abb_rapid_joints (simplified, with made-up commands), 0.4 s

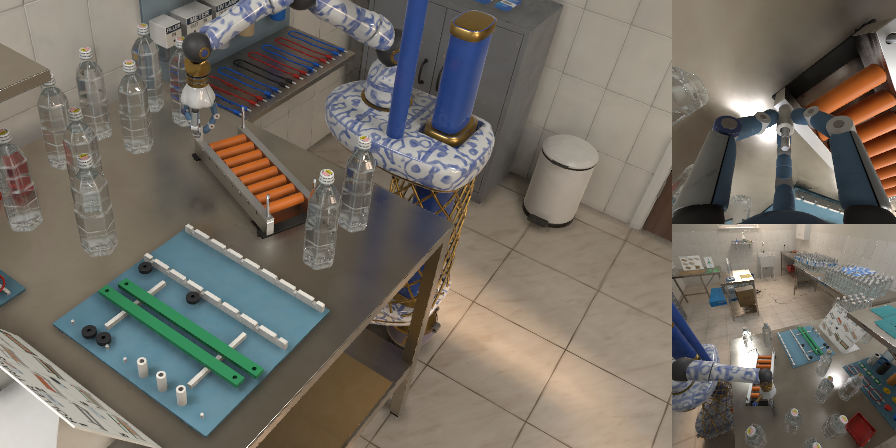R joints -44 54 33 65 -29 68 -105, 359 514 92, 2 0 -100, -100 -1 -2, 16, tips 0 -15 146, 15 9 146, -13 7 145. Torso joints 577. Base. Camera -790 1686 1200, 38 -65 -66, -82 -57 9
MoveAbsJ [-43.5,54.0,32.9,64.5,-29.4,68.3,-105.1], v10, fine, tool0;
g_MoveTo 15.8;
Set_thumb [0.0,-15.3,145.8];
Set_index [15.1,8.9,145.8];
Set_middle [-12.9,7.5,145.1];
Set_torso [576.9];
Set_base [0.0,0.0,0.0];

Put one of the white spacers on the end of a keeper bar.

MoveAbsJ [-43.5,53.0,33.3,63.5,-28.9,70.3,-105.5], v40, fine, tool0;
g_MoveTo 33.9;
Set_thumb [0.0,-24.9,145.8];
Set_index [22.9,13.0,145.8];
Set_middle [-21.5,12.1,146.1];
